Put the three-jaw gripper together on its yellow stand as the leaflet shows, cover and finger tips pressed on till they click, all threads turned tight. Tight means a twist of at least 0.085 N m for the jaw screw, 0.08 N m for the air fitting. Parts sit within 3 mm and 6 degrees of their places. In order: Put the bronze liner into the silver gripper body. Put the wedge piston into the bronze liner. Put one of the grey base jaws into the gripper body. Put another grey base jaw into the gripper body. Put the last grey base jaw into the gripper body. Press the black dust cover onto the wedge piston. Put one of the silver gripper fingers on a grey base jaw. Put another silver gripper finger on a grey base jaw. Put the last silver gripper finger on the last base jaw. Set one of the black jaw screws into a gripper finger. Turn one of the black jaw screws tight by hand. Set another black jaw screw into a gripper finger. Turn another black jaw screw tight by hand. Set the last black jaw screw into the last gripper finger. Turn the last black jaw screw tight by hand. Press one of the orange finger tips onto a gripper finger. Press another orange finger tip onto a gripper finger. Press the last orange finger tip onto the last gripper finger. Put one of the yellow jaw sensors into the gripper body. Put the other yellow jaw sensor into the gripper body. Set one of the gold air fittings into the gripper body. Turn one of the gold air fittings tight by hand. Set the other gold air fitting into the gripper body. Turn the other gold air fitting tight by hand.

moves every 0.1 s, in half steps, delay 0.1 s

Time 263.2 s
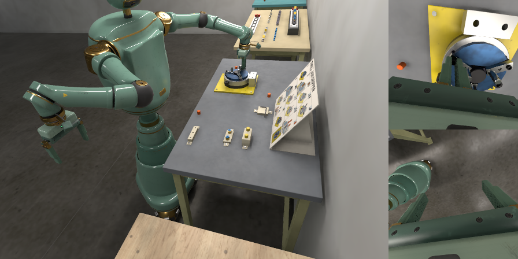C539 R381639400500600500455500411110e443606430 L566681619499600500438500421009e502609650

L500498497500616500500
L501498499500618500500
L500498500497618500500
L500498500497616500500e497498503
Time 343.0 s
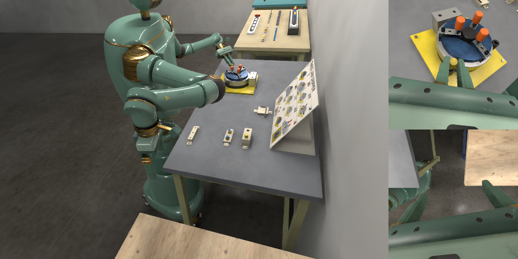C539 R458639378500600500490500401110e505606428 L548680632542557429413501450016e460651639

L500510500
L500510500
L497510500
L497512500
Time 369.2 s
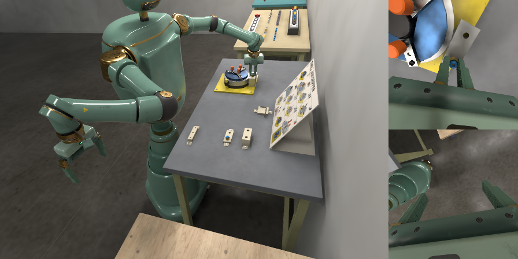C539 R404639378500600500455500410110e466606409 L575683594500600500600500490016e518611634

hold
L500500500500550500500
L499500501499600501500
L499500501499616501500
L499500501500616500500
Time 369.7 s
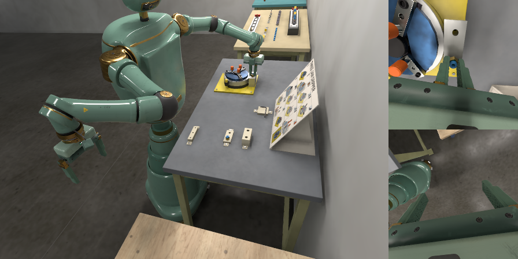C539 R404639378500600500455500410110e466606409 L575683594500600499577500436016e517612634

L499500501500616500500
L499502501499618501500
L499502501499618501500
L499502501500616500500
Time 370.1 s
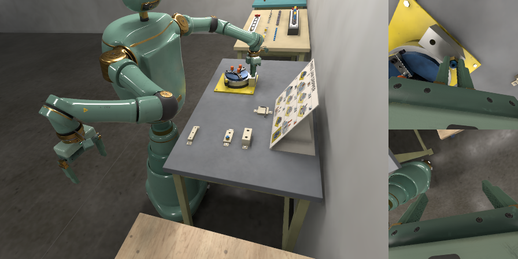C539 R404639378500600500455500410110e466606409 L575683594499600500509500400016e517612634

L499502501500616500500
L500502503500618500500
L500502503500618500500
L500502503500616500500
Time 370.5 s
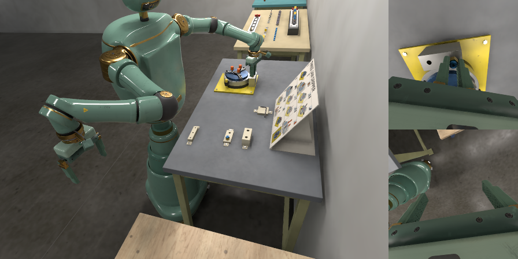C539 R404639378500600500455500410110e466606409 L575683594500600500420500440016e517614634

L500502503500616500500
L500502503500618500500
L500502503500618500500
L500502503500616500500
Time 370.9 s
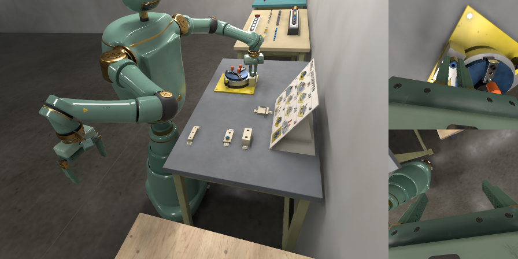C539 R404639378500600500455500410110e466606409 L575683594500600501403500525016e517614634

L501502501500618500500
L501502501500618500500
L501502501500616500500
L501502501500616500500
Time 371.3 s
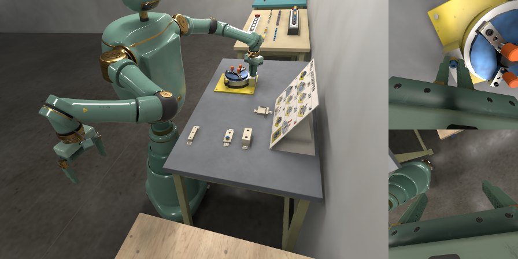C539 R404639378500600500455500410110e466606409 L575683594501600500459500591016e516615634

L501502501500618500500
L501502501500618500500
L501502501500616500500
L500504500500602500510
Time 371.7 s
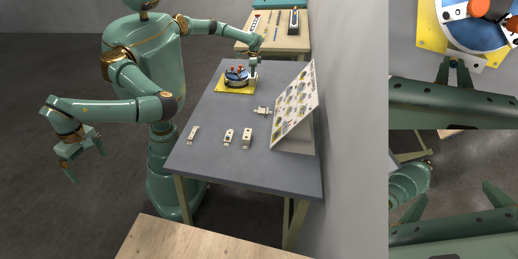C539 R404639378500600500455500410110e466606409 L575683594501600500546500589016e516616634

L501504501500518500508
L501502501500428500500
L500498500500390500500
L497498500500384500500
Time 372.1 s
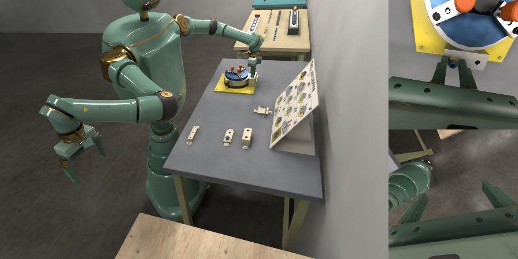C539 R404639378499600500455500410110e466606409 L576684594501600500518500598024e516616634

L499498501500382500500
L500500500500382500500
L500500500500382500500
L500500500500384500500
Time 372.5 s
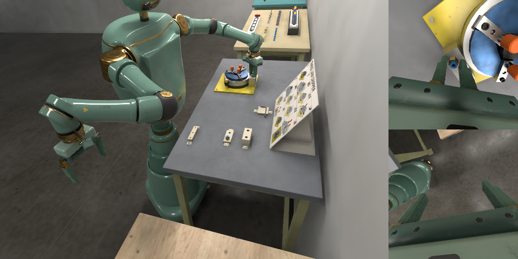C539 R404639378500600500455500410110e466606409 L576684594501600500434500575024e516615634

L500498500500382500500
L500498500500382500500
L497500500501382501500
L497500500501382501500
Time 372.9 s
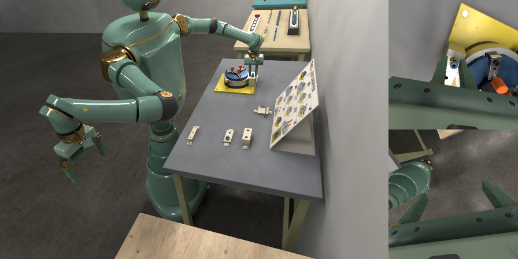C539 R404639378500600500455500410110e466606409 L576684594500600500400500507024e517614634

L500500500500384500500
L500500500500384500500
L500498500500382500500
L500498500500382500500
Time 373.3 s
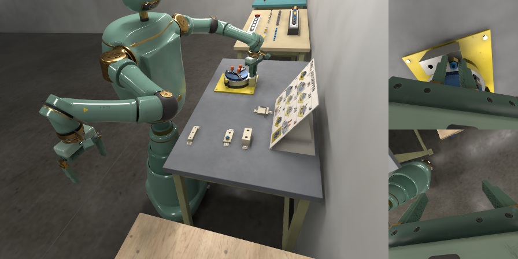C539 R404639378500600500455500410110e466606409 L576684594499600500433500426024e517614634

L497498500500384500500
L497500500500384500500
L500500500500382500500
L501498501500382500500
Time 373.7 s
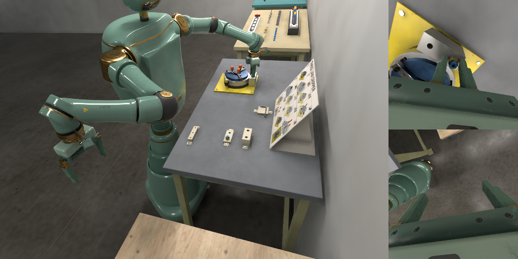C539 R404639378500600500455500410110e466606409 L575684594499600500527500404024e518613634

L500498500500382500500
L499500499500382500500
L500500500500384500500
L500498500500392500500
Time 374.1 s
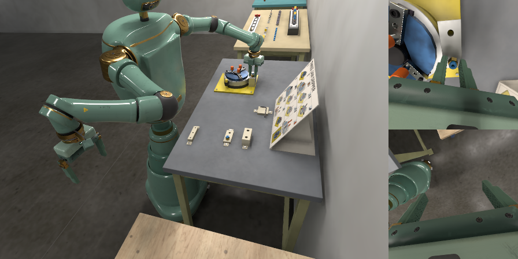C539 R404639378500600500455500410110e466606409 L576684594500600499592500461024e518612634

L500498500500432500500
hold
hold
L499500501500500500500
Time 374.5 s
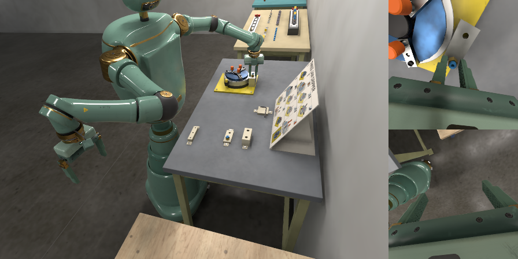C539 R404639378500600500455500410110e466606409 L576684594500600499600500490024e518611634

hold
L499500499500508500476
L499500499500550500500
L500500500500594500500
L500500500500614500500
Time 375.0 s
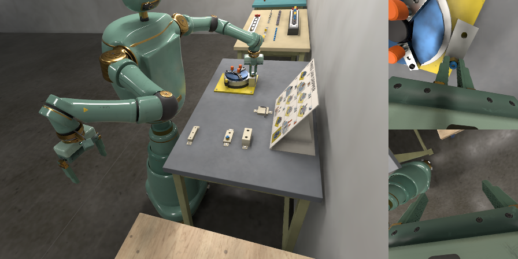C539 R404639378500600500455500410110e466606409 L575684594500600499597500474016e518612634

L500500500500618500500
L500500500500618500500
L500500500500618500500
L500500500500618500500
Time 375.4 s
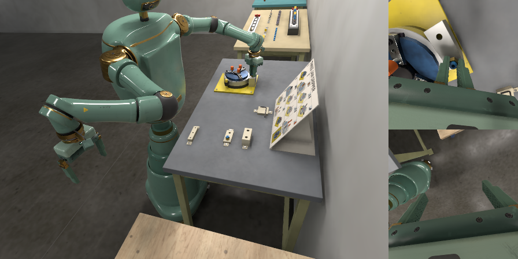C539 R404639378500600500455500410110e466606409 L575684594499600500541500409016e518613634

L500500500500616500500
L500500500500616500500
L500500500499616501500
L500500500499618501500
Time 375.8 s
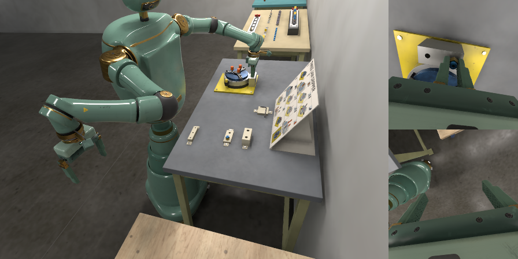C539 R404639378500600500455500410110e466606409 L575684594500600501445500417016e517614634

L501500501500618500500
L501500501500616500500
L501500501500616500500
L501500501500618500500
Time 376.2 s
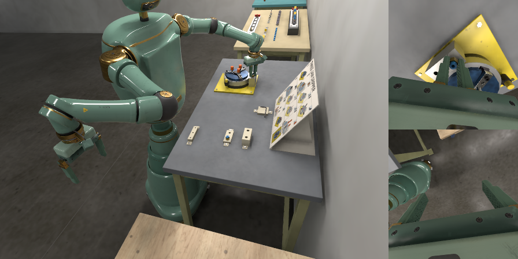C539 R404639378500600500455500410110e466606409 L575684594500600501400500491016e517615634

L501500501500618500500
L501500501500618500500
L501500501500618500500
L501500501500616500500
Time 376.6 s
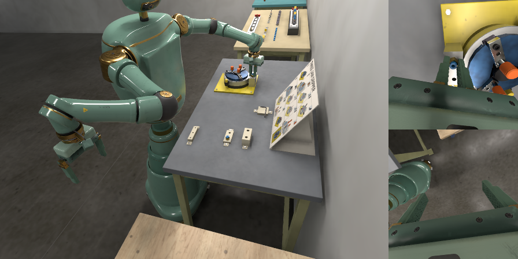C539 R404639378500600500455500410110e466606409 L575684594501600501431500573016e516615634

L501500501500616500500
L501500501499618501500
L501500501499618501500
L501500501500618500500
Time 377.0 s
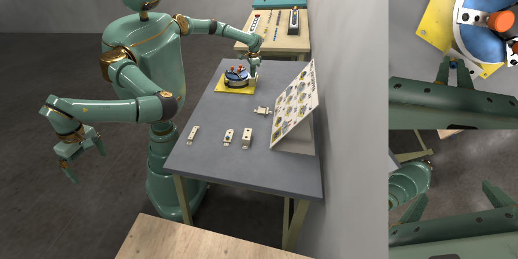C539 R404639378500600500455500410110e466606409 L575684594501600500503500600016e516616634

L501500501500600500510
L503500500500518500508
L500500500500428500500
L500500500500390500500
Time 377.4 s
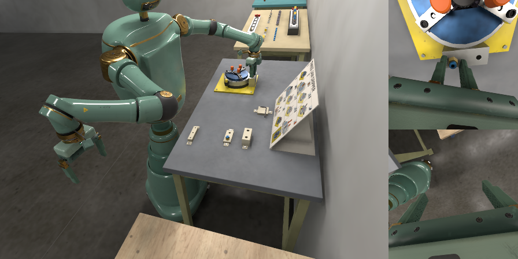C539 R404639378500600500455500410110e466606409 L576684594500600500557500582024e516617634

L500498500501382499500
L499498501501382499500
L499500501500382500500
L500500500500382500500
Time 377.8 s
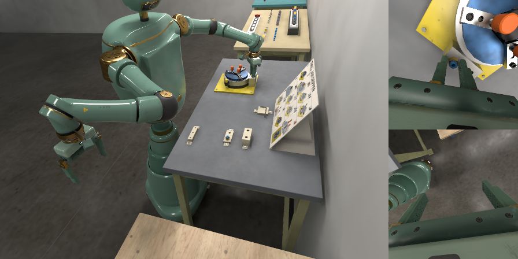C539 R404639378500600500455500410110e466606409 L576684594501600500463500593024e516615634

L499500499500384500500
L499498499500384500500
L499498501500382500500
L499500501500382500500
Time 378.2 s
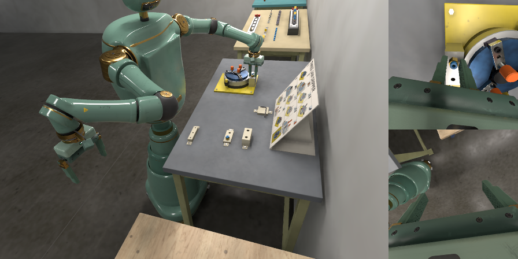C539 R404639378500600500455500410110e466606409 L576684594500600500408500540024e517615634

L500500500500382500500
L500498500501382501500
L500498500501384501500
L499500499500384500500
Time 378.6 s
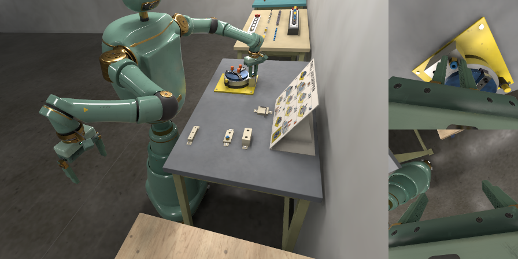C539 R404639378500600500455500410110e466606409 L576684594499600501418500443024e517614633

L497500500500382500500
L499498501500382500500
L500498500501384499500
L500500500501384499500
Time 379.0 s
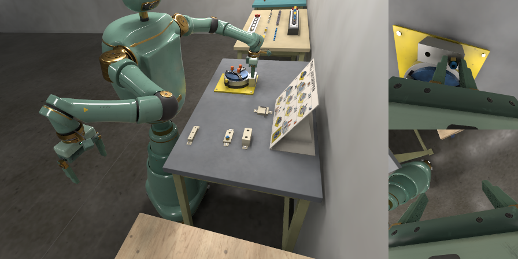C539 R404639378500600500455500410110e466606409 L576684594499600500483500402024e518613634

L500500500500382500500
L500500500500382500500
L500498500500384500500
L500498500500384500500
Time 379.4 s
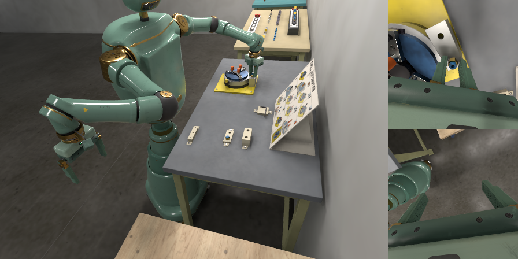C539 R404639378500600500455500410110e466606409 L576684594499600500566500425024e518613634

L499498501500392500500
L497500500501432499500
L499500499
hold
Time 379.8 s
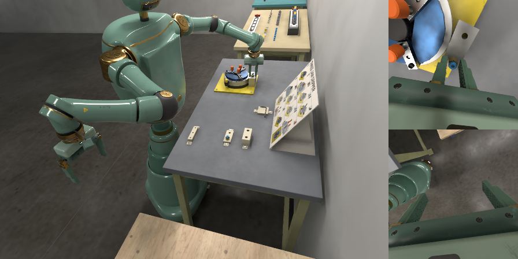C539 R404639378500600500455500410110e466606409 L575684594500600500600500490024e518612634

hold
L500500500497550500476
L500500500499600501500
L499500501500616500500
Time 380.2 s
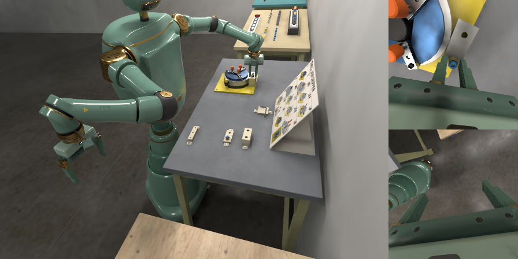C539 R404639378500600500455500410110e466606409 L575684594500600499594500465017e518612634

L500498500500616500500
L500498500500618500500
L500498500500618500500
L500498500500618500500
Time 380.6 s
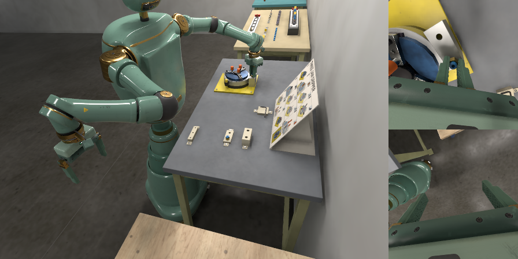C539 R404639378499600500455500410110e466606409 L575684594499600500541500409016e518613634

L500498500500616500500
L500498500500616500500
L500498500499618501500
L500498500500618500500
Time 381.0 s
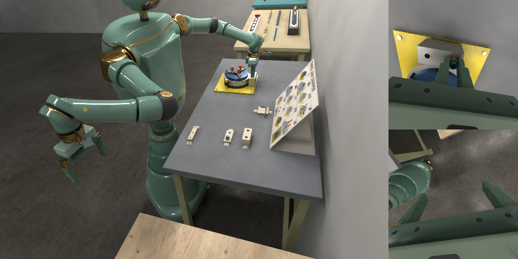C539 R404639378500600500455500410110e466606409 L575684594500600500455500411016e517614634

L501498501500618500500
L501498501500616500500
L501498501500616500500
L501498501500618500500
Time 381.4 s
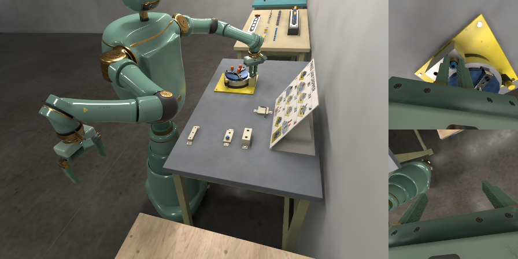C539 R404639378500600500455500410110e466606409 L575684594500600501400500491016e517615634

L501498501500618500500
L501498501500616500500
L501498501499616501500
L501498501499618501500
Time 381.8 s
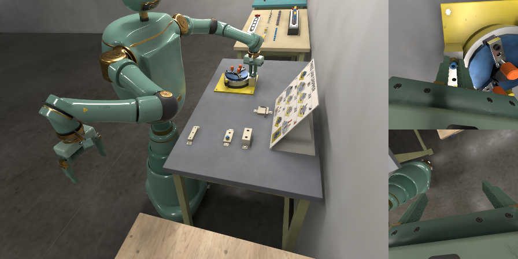C539 R404639378500600500455500410110e466606409 L575684594501600501423500564016e517615634

L501498501500618500500
L501500501500618500500
L501500501500616500500
L501500501499616499500
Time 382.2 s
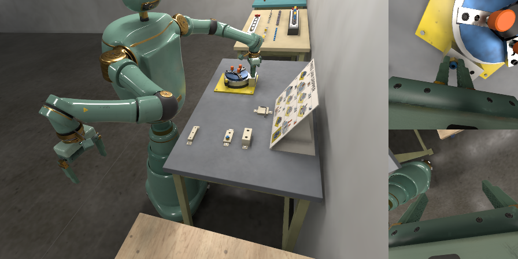C539 R404639378500600500455500410110e466606409 L575684594500600500514500599016e516616634

L501500501500602500510
L501498501500518500508
L500500500499428499500
L499500499500390500500
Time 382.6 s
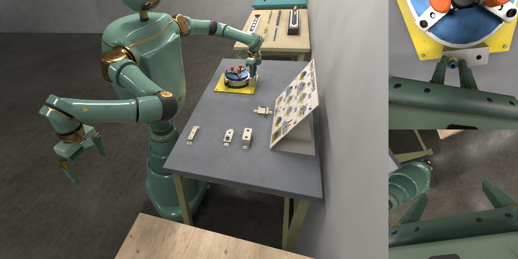C539 R404639378499600500455500410110e466606409 L576684594501600500549500587024e516616634

L497498500500382500500
L499500501500382500500
L500500500500382500500
L500498500500382500500
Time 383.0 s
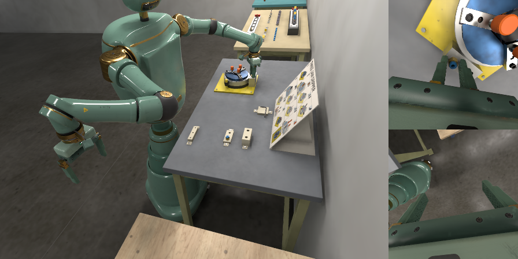C539 R404639378500600500455500410110e466606409 L576684594501600500463500593024e516615634

L499498501500384500500
L500500500500382500500
L500500500500382500500
L499500499501384501500
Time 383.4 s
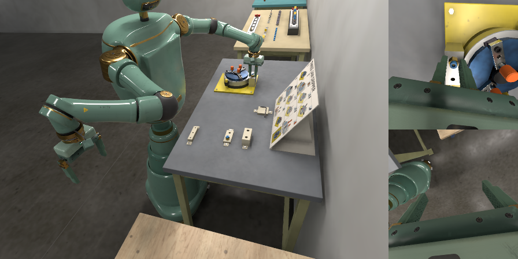C539 R404639378500600500455500410110e466606409 L576684594500600500408500539024e517615634

L500498500501384501500
L500500500500382500500
L499500501501382499500
L497498500500384500500
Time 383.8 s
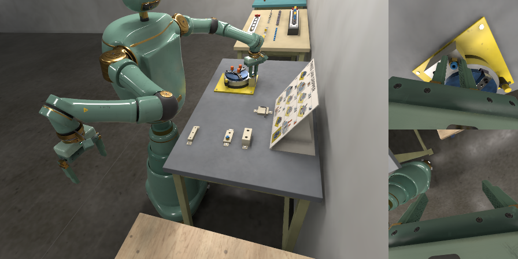C539 R404639378500600500455500410110e466606409 L576685594500600501418500443024e517614634

L499498499500384500500
L500498500500382500500
L500500500500382500500
L499500501500382500500
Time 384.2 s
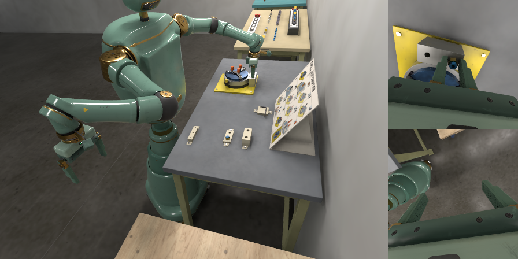C539 R404639378500600500455500410110e466606409 L576684594499600500494500400024e518613634

L500498500500384500500
L500498500500384500500
L500500500500384500500
L500500500501382499500
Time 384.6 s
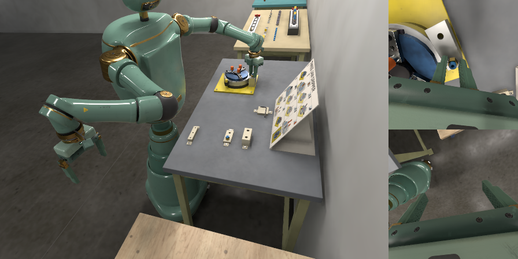C539 R404639378500600500455500410110e466606409 L576684594499600499574500433024e518612634

L500498500501390499500
L499498499500432500500
hold
hold
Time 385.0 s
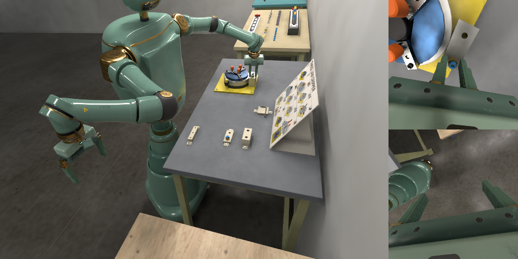C539 R404639378500600500455500410110e466606409 L576684594500600500599500489024e518612634

hold
L499500501500550500476
L499500501500600500500
L500500500500616500500
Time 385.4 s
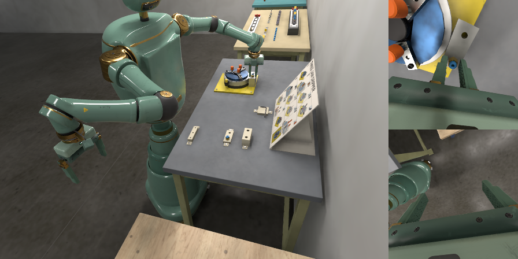C539 R404639378500600500455500410110e466606409 L576684594500600500597500475019e518612634

L500500500499618501500
L500500500499618501500
L500500500500616500500
L500500500500616500500
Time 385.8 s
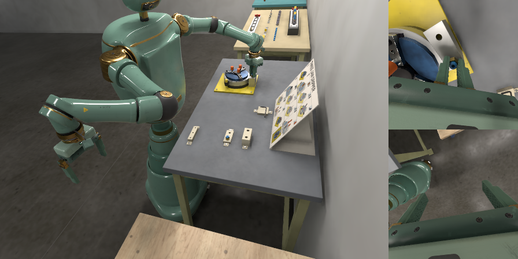C539 R404639378500600500455500410110e466606409 L575684594499600500531500405016e518613634

L500500500500618500500
L500500500500618500500
L500500500499618501500
L500500500499616501500
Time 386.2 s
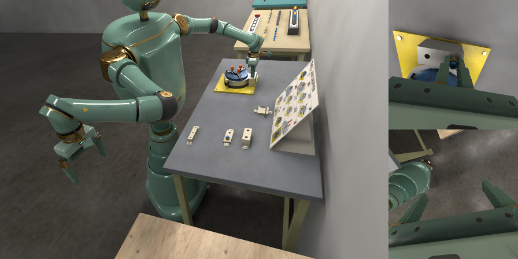C539 R404639378500600500455500410110e466606409 L575684594499600501454500411016e517614634

L501500501500616500500
L501500501500618500500
L501498501500618500500
L501498501500618500500
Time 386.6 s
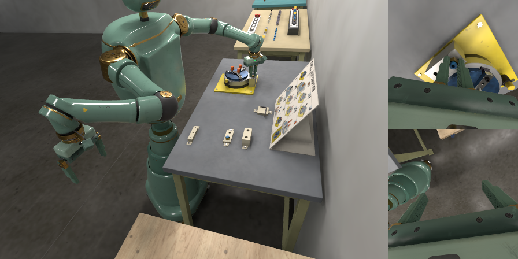C539 R404639378500600500455500410110e466606409 L575684594500600501400500492016e517615634

L501498501500616500500
L501498501499616501500
L501498501499616501500
L501498501500618500500
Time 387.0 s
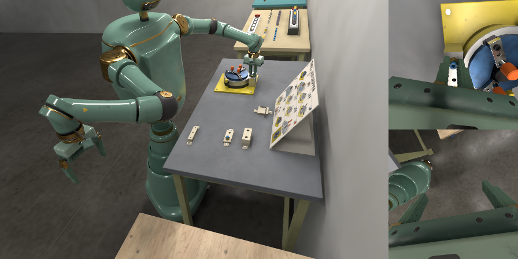C539 R404639378500600500455500410110e466606409 L575685594500600500431500573016e517616634

L501498501500618500500
L501498501500616500500
L501498501500616500500
L501498501500618500500
